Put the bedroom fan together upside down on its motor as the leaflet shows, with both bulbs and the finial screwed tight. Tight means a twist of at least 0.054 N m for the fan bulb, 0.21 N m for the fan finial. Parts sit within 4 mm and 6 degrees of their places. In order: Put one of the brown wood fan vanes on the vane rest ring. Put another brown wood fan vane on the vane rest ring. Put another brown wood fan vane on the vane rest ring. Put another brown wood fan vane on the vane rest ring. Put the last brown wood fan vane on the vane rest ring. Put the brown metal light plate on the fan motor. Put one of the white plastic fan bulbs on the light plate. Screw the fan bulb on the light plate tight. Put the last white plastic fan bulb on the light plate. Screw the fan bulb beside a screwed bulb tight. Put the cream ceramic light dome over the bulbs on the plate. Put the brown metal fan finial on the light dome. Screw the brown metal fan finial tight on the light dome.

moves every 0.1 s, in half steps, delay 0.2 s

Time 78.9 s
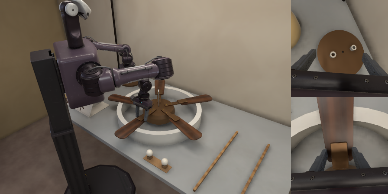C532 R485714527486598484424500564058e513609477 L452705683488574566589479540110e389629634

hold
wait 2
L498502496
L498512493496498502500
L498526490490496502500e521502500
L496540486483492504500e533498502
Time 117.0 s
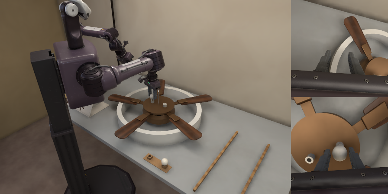C532 R504701567499600500440500580043e504608498 L471668620543584533578483440041e378603633

R498500499500408500500e490472512
R498500499500400500500
R498500496500398500500e488468511
R498500496500398500500
R500500497502398501500e484466513
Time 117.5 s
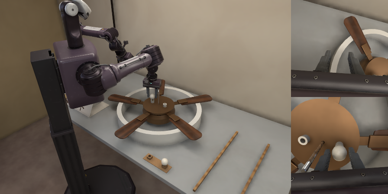C532 R503701567500600499401500510043e502601500 L471668620543584533578483440041e378602633

R500500497502398501500
R500500497501398498500e488478508
R497500497501398498500e493490505
R498500496500398500500e496496505
R500502497500398500500e497498503
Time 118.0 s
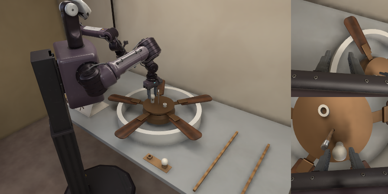C532 R503701567500600500436500423043e499595501 L471668620543584533578483440041e378603633

R500502497500398500500e499500502
R498500499500398500500e499500502
R498500499500398500500e499500502
R497500497500396500500e499500502
R498500496500396500500e499500502
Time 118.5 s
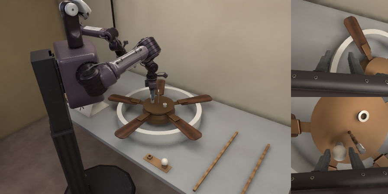C532 R503701567500600499529499404043e499594502 L471668620543584533578483440041e378602633

R500500497502398501500e499498502
R500502497502398501500e499498502
R500502497501398498500e497498503
R500500497501398498500e499500502
R497500497500398500500e499500502
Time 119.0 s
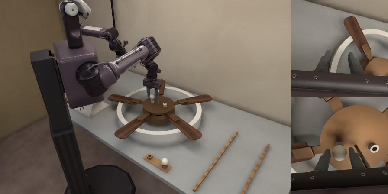C532 R503701567500600500596500472043e499594501 L471668620543584533578483440041e378602633

R497500497500398500500e496498505
R500500497500398500500e497498503
R500500497500420500500
R500500497500464500500
R498500499500492500500
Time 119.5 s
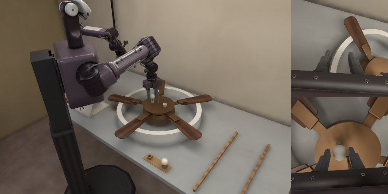C532 R503701567500600500581500559043e499593501 L471668620543584533578483440041e378602633

hold
R500502497500500500487
hold
hold
hold
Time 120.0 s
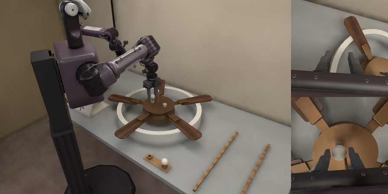C532 R503701567500600500578500562039e499593502 L471668620543584533578483440041e378602633

hold
hold
R498500496500524500500
R498502496500568500500
R500502497500598500500
R498502499500606500500
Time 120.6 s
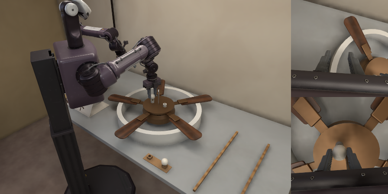C532 R503701567500600500591500541034e500595501 L471668620543584533578483440041e378602633

R498502499503606500500
R500502497501606498500
R500502497500606500500
R500502497500606500500
R497502497500606500500e500516503
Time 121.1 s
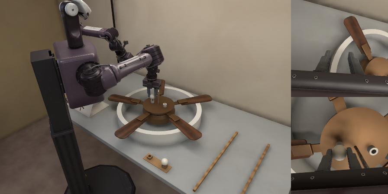C532 R503701567500600500583500444034e504604498 L471668620543584533578483440041e378603633

R498502496500606500500e500502500
R497502497500606500500e497496503
R498502496500606500500e496492505
R498502496500606500500
R498502496500606500500e497502503
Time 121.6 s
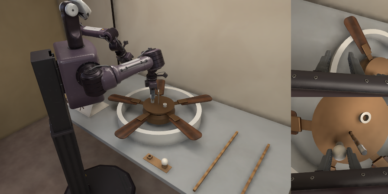C532 R503701567500600500495500400034e504606498 L471668620543584533578483440041e377603633

R498502499500606500500e496494505
R498502499500606500500e498502506
R498502499500606500500e498502506
R500502497500606500500e499500502
R498502496500606500500e499500502
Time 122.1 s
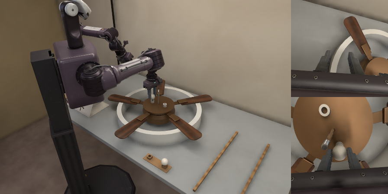C532 R503701567500600500412500452034e504607498 L471668620543584533578483440041e378602633

R498502496500606500500e499494502
R500502497500606500500e499496502
R500502497500606500500e499498502
R500502497500606500500
R500502497500606500500
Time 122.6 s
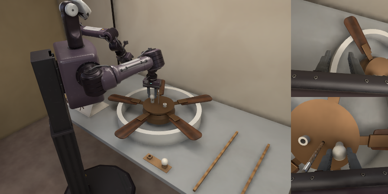C532 R503701567500600500413500550034e504607498 L471668620543584533578483440041e378603633

R500502497500582500500e504518498
R498502496500540500500
hold
hold
hold
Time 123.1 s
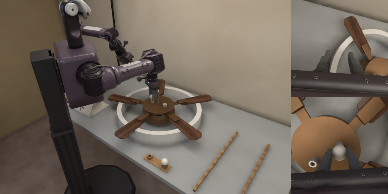C532 R503701567500600500455500589034e505610497 L471668620543584533578483440041e378602633

R498502496500500500510
R498502496500500500509
hold
R498502499
R498500499500476500500
R498500499500432500500
R500500497500402500500e493470508
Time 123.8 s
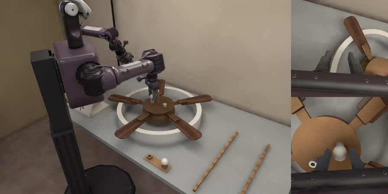C532 R503701567499600500453500588043e505610497 L471668620543584533578483440041e378602633

R498500499500394500500
R498500499500394500500
R500500497502394501500e488466511
R498502496502394501500
R498502496501394498500
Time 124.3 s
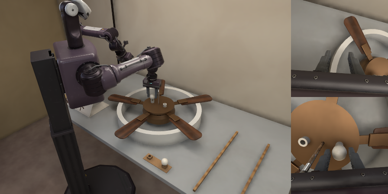C532 R503701568500600499401500515043e503602499 L471668620543584533578483440041e378603633

R500500497501394498500
R500500497500394500500
R500500497500394500500e488482511
R498500499500394500500e493490505
R500502497500394500500e497498503
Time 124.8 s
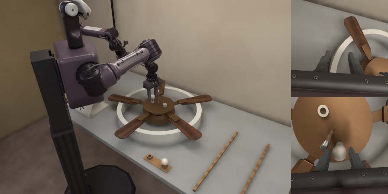C532 R503701567500600499436500423043e500595501 L471668620543584533578483440041e378602633

R498502496500394500500e499500502
R500500497500394500500e497494500
R498500499500394500500e496498505
R497502497500394500500e500500500
R497502497502394501500e503502497
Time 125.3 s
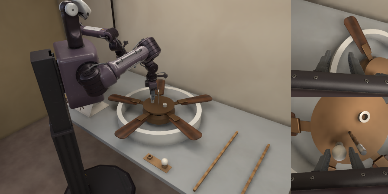C532 R504701567500600499532499405043e499595502 L471668620543584533578483440041e378602633

R500500497502394501500e501502498
R500502497500394500500e497500503
R498502499501394498500e497498503
R498500499500392500500e499500502
R498500496500394500500e499498502
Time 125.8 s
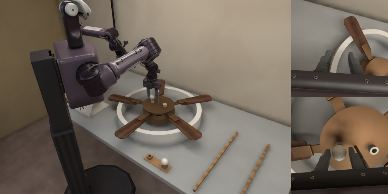C532 R503701567500600500598500478043e500595501 L471668620543584533578483440041e378602633

R497502497500394500500e496498505
R500502497500418500500
R500500497500462500500
hold
hold
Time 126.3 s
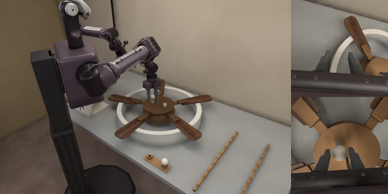C532 R503701567500600500579500561043e499594502 L471668620543584533578483440041e378602633

R500502497502500501488
hold
hold
hold
hold
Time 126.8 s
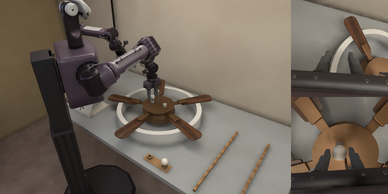C532 R503701567500600501579500562039e499594501 L471668620543584533578483440041e378602633

hold
R498500499500524500496
R498500499500568500500
R498500496500598500500
R498500496500606500500
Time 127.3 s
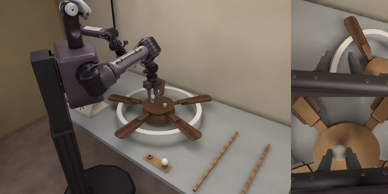C532 R503701568500600500591500541034e500596501 L471668620543584533578483440041e378603633

R500500497500606500500
R498500499500606500500
R498500496500608500500
R498502496500608500500
R500502497500606500500e502514501
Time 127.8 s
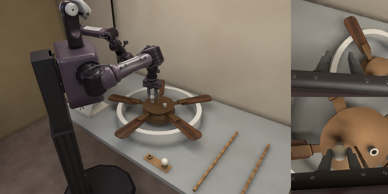C532 R503701567500600500582500443034e504605498 L471668620543584533578483440041e377603633

R498502499500606500500e495496506 Le504500501
R497502497500606500500e497494503
R497502497500606500500e499498502
R500502497500608500500e497500503
R500502497500608500500e497500503
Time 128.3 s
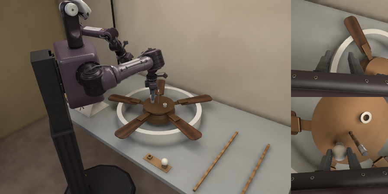C532 R503702567500600500494500400034e504607498 L471668620543584533578483440041e378603633

R498502496500606500500e497498503
R498502496500606500500e498498506 Le503488500
R498502496500608500500e500504503
R498502496500608500500e497500503
R498502496500606500500e497502503
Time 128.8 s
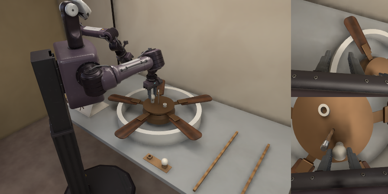C532 R503702567500600500411500454034e504607498 L471668620543584533578483440041e378602633

R498502496500606500500e499500502
R500502497500608500500e497494503
R500502497500608500500e500504503
R500502497500606500500 Le503490500
R500502497500606500500e500520500
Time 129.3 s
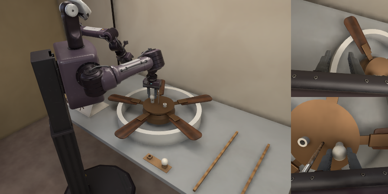C532 R503702567500600500415500552034e504608498 L470668620543584533578483440041e378602633

R498502496500582500500
R497502497500538500500
R497502497500510500500
hold
hold
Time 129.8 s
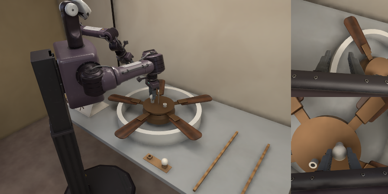C532 R503702567500600500458500591034e505611497 L471668620543584533578483440041e378602633

R497502497500500500510
R497502497500500500509
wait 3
R500500497
R500500497500476500500
R500500497500432500500
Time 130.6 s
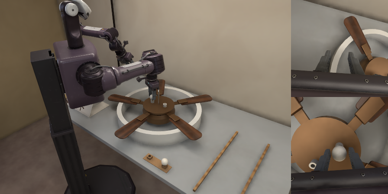C532 R503702567500600500458500591043e505611497 L471668620543584533578483440041e377603633

R500500497500404500500
R500500497500398500500e493470508
R498502496500396500500
R500500497500394500500
R500500497500396500500e488466511
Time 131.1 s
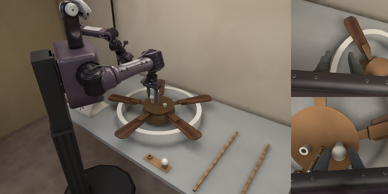C532 R503702567500600499408500539043e504606499 L471668620543584533578483440041e378603633

R500500497500396500500
R500500497500396500500
R498502499502396501500e483468514
R500500497502396501500e488476508
R498500496501396498500e495490503
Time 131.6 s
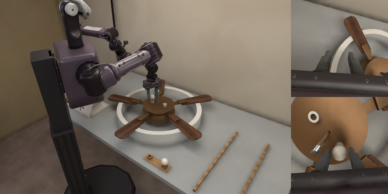C532 R503702567500600499418499443043e500597501 L471668620543584533578483440041e378602633

R498502496501398498500e497496503
R500500497500396500500e497498503
R500500497500396500500e499500502
R498502499500396500500e499500502
R500502497500396500500e497498503
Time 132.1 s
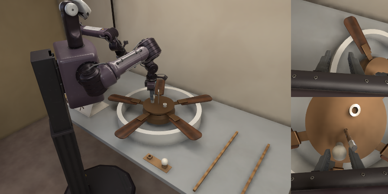C532 R503702567500600500504500400043e500596501 L471668620543584533578483440041e378602633

R500502497500396500500e497498503
R498500499500396500500e499500502
R498500499500396500500e497500503
R498502496502396501500e498494499
R498500496502396501500e500494497
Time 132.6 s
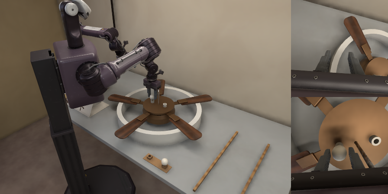C532 R503702567500600500586500450043e500595502 L471668620543584533578483440041e378602633

R500500497500396500500e499500502
R498502499500396500500e497500503
R497502497500394500500e497498503
R498500496500394500500e497498503
R500500497500396500500e499500502
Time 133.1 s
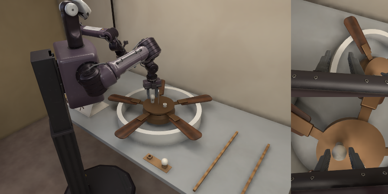C532 R503702567500600500589500546043e499595502 L471668620543584533578483440041e378602633

R498502499500396500500
R498502499500420500500
R500500497500464500500
R498500496502492501500
hold
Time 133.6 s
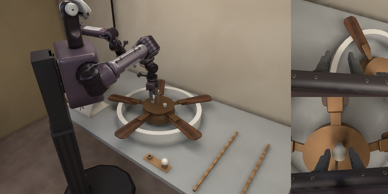C532 R503702568500600500523500597043e498592503 L471668620543584533578483440041e378602633

R500502497500500500488
hold
hold
hold
hold
